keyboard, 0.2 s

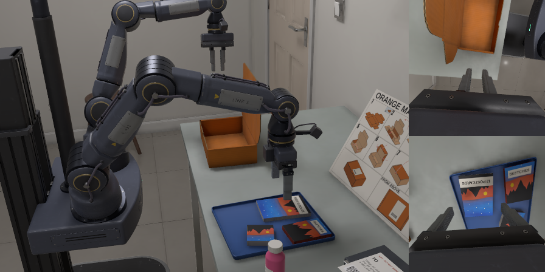R 165 649 1091, 0 100 0, 13 0 -99, 104. L 20 493 1657, -2 98 -21, -99 -6 -16, 22. Base. Camera 733, -2 42 91, 100 6 0

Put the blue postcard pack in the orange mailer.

R> z6
